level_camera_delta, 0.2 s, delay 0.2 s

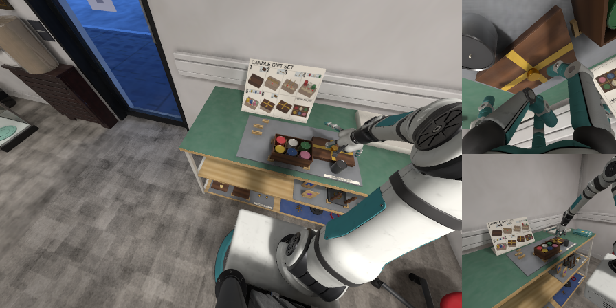R 523 606 460, 12 90 42, 24 -43 87, 103, tips 0 28 98, 33 -11 147, 69 95 129, -19 26 147, -93 -30 143. Base. Camera 697, 0 83 56, 100 0 0

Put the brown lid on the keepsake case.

R517513505503501501501t500500501i500500500m500500500r500500500l500500500
